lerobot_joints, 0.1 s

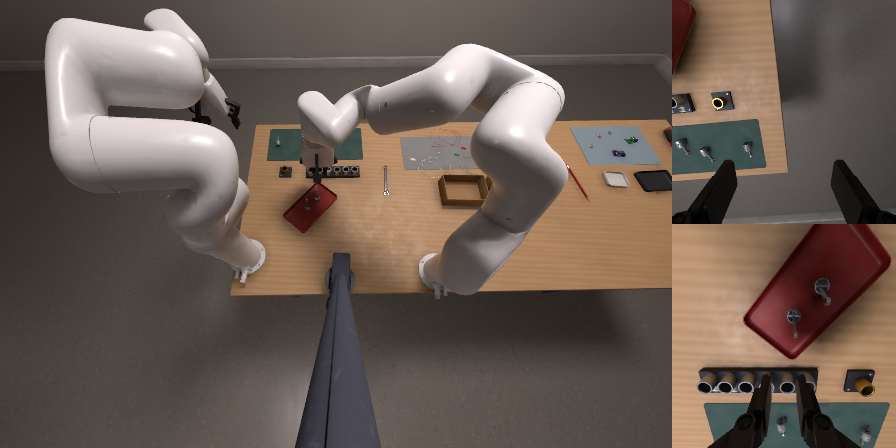R joints 43 19 13 113 -6 49 -127, 368 101 118, 1 0 -100, -10 100 0, 26. L joints -73 -26 53 131 22 67 148, 443 419 230, 0 0 -100, 0 100 0, 89. Camera -103 5 783, 37 3 -93, 8 -100 0
{"right_j1.pos": 42.8, "right_j2.pos": 18.7, "right_j3.pos": 12.7, "right_j4.pos": 112.5, "right_j5.pos": -5.8, "right_j6.pos": 48.9, "right_j7.pos": -126.9, "right_grip.pos": 29, "left_j1.pos": -73.1, "left_j2.pos": -25.7, "left_j3.pos": 53.3, "left_j4.pos": 130.8, "left_j5.pos": 22.2, "left_j6.pos": 66.9, "left_j7.pos": 148.2, "left_grip.pos": 100}

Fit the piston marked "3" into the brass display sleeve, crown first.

{"right_j1.pos": 39.1, "right_j2.pos": 22.6, "right_j3.pos": 11.4, "right_j4.pos": 106.9, "right_j5.pos": -5.9, "right_j6.pos": 51.0, "right_j7.pos": -132.1, "right_grip.pos": 29, "left_j1.pos": -73.1, "left_j2.pos": -25.7, "left_j3.pos": 53.3, "left_j4.pos": 130.8, "left_j5.pos": 22.2, "left_j6.pos": 66.9, "left_j7.pos": 148.3, "left_grip.pos": 100}
